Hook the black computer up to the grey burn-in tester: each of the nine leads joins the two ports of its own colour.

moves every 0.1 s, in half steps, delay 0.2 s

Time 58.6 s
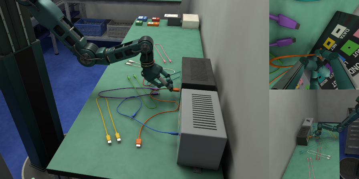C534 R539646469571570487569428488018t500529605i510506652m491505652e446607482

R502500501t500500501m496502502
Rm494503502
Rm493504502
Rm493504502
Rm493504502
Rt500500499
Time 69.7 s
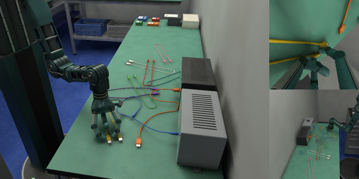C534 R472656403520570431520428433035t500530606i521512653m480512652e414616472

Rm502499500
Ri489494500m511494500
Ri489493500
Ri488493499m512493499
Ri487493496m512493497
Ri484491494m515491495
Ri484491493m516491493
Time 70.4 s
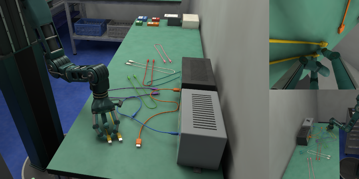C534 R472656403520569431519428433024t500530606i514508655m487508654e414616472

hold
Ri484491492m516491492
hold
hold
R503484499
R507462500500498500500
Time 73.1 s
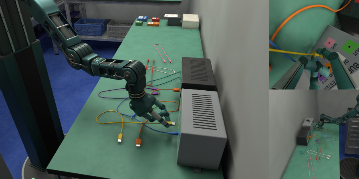C534 R526645410570570487569428488023t500530606i514508656m488507656e444594453

R511498497
R508500498
R508500498
R510500499
R511498497
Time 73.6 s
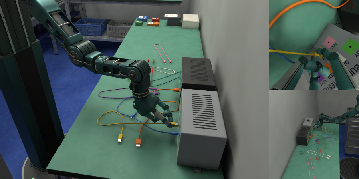C534 R529645409569571486570430488023t500529606i514508656m488507656e448591452

hold
hold
hold
hold
R509500496
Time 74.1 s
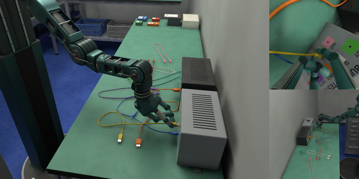C534 R531645409569571486570430488023t500530606i514508656m488507656e449590452

R517500496
R518500497
R519500496
R525498494
R525500494
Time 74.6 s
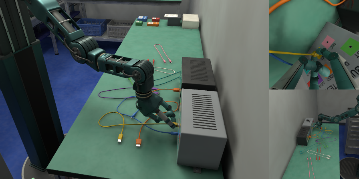C534 R532645408568571486570430488023t500530606i514508656m488507655e451587451

R522500495
R519498496
R514500497
R508500498
R507500497
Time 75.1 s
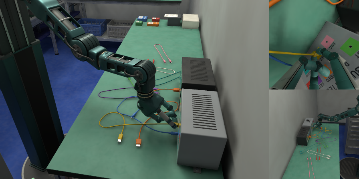C534 R533645408568572486571430488023t500530606i514508655m488507655e452585450

hold
hold
hold
Ri502501500m496502500
Ri504502500m493504500
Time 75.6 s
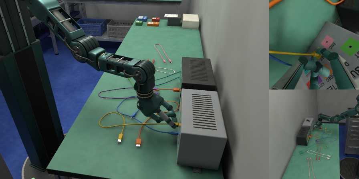C534 R533645408569571486570430488023t500529606i514508656m488507655e451587450

Ri505503500m490506500
Rm492505501
Ri501500501m500500501
Ri499499501m503498502
R500498500i497498501m509495501
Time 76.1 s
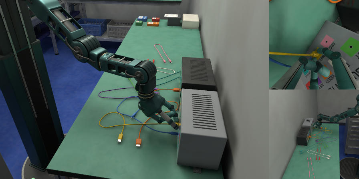C534 R534645408569571486570430488032t500530606i518510656m481511655e452586450

Ri496498500m510494500
Rm505497499
Ri497498498m499500498
Ri497498497m494504499
Ri496498496m490506499
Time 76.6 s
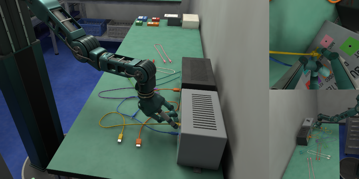C534 R534645408569571485570430488025t500530606i516509657m487508657e451586450

R497498501m493504499
R483490508m500500499
R469480519i497499500m505497500
R475484517i500500502
Ri503502501m502499499
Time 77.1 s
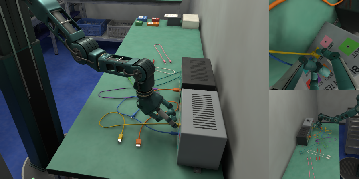C534 R530643410569571485570430488027t500529606i513507653m482511655e448591453

Ri505503499m499501498
hold
R501490510i504502499m497501499
R502478527m498501499
R504474554
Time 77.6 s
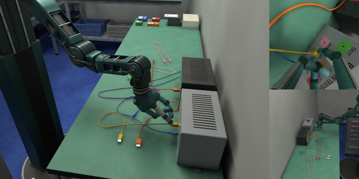C534 R530641412569571485570430488030t500530606i517510653m483510653e447593454

R509476579500498500500i501500499
R511480599500496500500
R513482615501494498500
R513488622501494498500
R513490622501492498500
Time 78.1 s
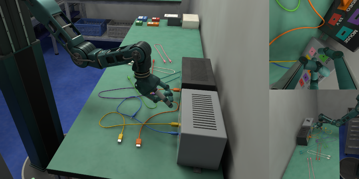C534 R531636431569571487570430490031t500530606i518511652m482511653e446598462

R514492624501492498500
R514494624501492498500
R513496622501492498500
R513496622501492498500
R515498623501492498500
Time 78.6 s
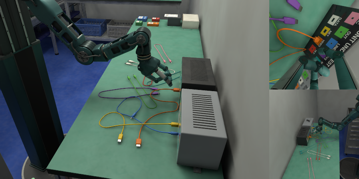C534 R536633469571570492570428494032t500529606i519511652m482511653e445603481

R515498623501492498500
R512498623501490498500
R512498623501490498500
R513500622501492498500
R513500622501492498500
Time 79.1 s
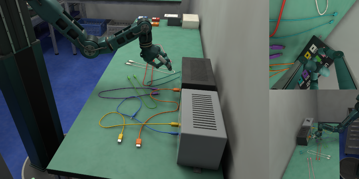C534 R539633503573569498569427500032t500530606i519511652m482511653e448601496

R512500623501492498500
R515500623501492498500
R515500623503492499500
R512498623503492499500
R509498610501494498500
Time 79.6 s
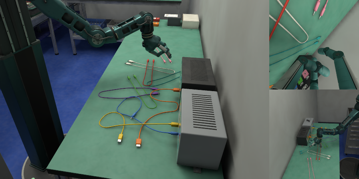C534 R543633534573568502568427504032t500530606i519511652m482511653e451595509

R509500591501496498500
R507500568
R505498548
R503500525
hold
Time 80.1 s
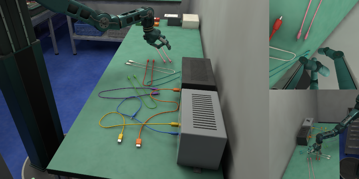C534 R546633561574567505567426505032t500530606i519511652m482511653e458579525

R498500499
hold
hold
R500506500e500506500
R500522500e500522500
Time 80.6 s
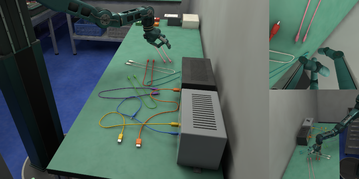C534 R546633562574567506567426505032t500529606i519511652m482511653e458578526

R500538500e500536500
R500548500e500542500
R500548500e500542500
R500544500e500540500
R500534500e500540500
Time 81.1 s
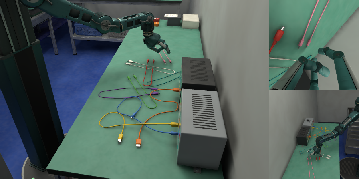C534 R545642562574567506567426505032t500530606i519511652m482511653e458584526

R500518500e500532500
hold
hold
hold
hold
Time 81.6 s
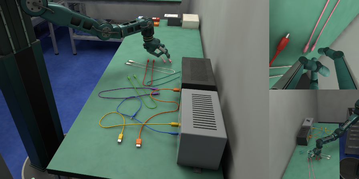C534 R546648562574567506567426505032t500530606i519511652m482511653e458593526

Ri497498500m503498500
Ri495497500m505497500
hold
hold
hold
hold
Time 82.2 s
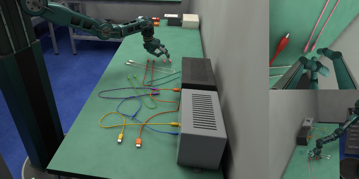C534 R546648562574567506567426505025t500530606i514508652m486508653e458593526

hold
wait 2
R503514502500496500500
R504530505500492500500
R504532505
R502528501
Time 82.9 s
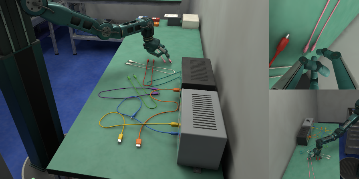C534 R546650562574567507567426507024t500529606i514508652m486508653e459591526

R500518500
R497510501
R482504498
R463502495
R452500493
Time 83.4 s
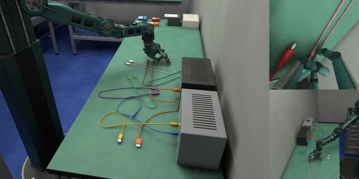C534 R546655563574567508567426508024t500530606i514508652m486508653e458592526

R450500492
R450502492t500499499
R452502493t500499498
R451502495t500498498
R451502495t500498500
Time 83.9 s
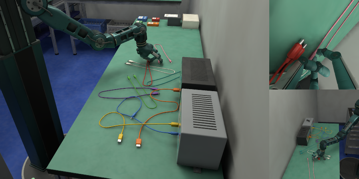C534 R533655561574567509567426507024t500530605i514508652m486508653e446609521

R450504492t500498504
R450504492t500499507
R451502495t500500502
R449506494t500500496
R449508494t500500492
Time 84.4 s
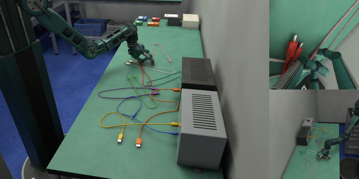C534 R520655560574567509566426507024t500528608i514508652m486508653e436618518

R450508492t500500492m503498498
R450506492t500501501m506497497
R452504493t500501506m508496496
R472490496i499499500m509495495
R497472501m509495495
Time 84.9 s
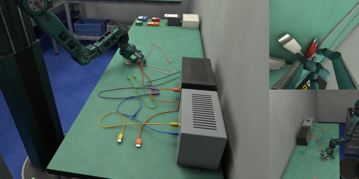C534 R507655558574567509566425507025t500529601i514508652m485509653e427624514

R508474503m504498498
Rm497502502
Rm494503504
Ri501500500m494503503
R500498500501498498500t500500499
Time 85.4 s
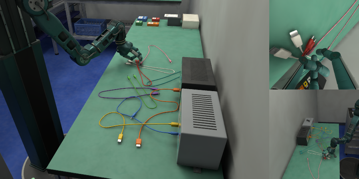C534 R506651558574567508567426508019t500529606i513508652m492505649e428624515

R499494490504498493500m498501501
R499490476509500486500
R499486450509506482500
R497482422509512482500
R494484401507522485500t500500501
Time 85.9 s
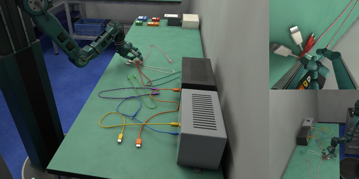C534 R506649554578561511561421504024t500529605i514508652m486508652e423627510

R495486388507532488500
R495488384505540492500
R495490384503544495500
R497492385504546498500
R498494383504546498500
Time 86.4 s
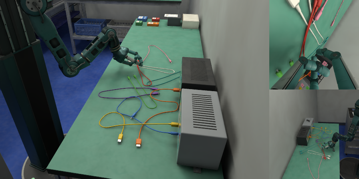C534 R504644525585552492550415484024t500529606i514508652m486508653e414632498

R498494383503546499500
R498496383502548501500
R500498384502548501500
R501498382501548498500
R500498380501548498500
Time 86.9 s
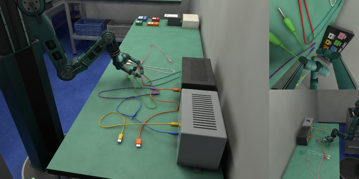C534 R503643491574552458538416461024t500529606i514508652m486508653e414633493

R501498382503546499500
R501498382503546499500
R502498381503548499500
R503498379503546499500
R503500379503546499500
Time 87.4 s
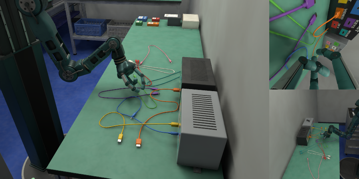C534 R503643457549553431516417447024t500529606i514508652m486508653e422631487

R501500378503546499500
R501498378505544503500
R501500378507540507500
R503504379509536513500
R502510395513524517500
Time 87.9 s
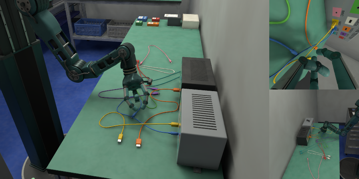C534 R502642423515557419493419442024t500529606i514508652m486508653e437623474

R501514416514512518500
R497520444510504514500
R498524470506502506500
R499518490503500502500
hold
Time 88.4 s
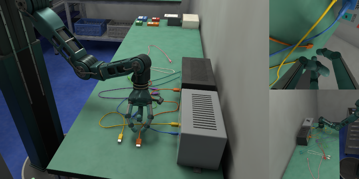C534 R502646400494565424493424436024t500529606i514508652m486508653e447612462

hold
hold
R500500500i508505500m492505500
Ri510506500m490506500
hold
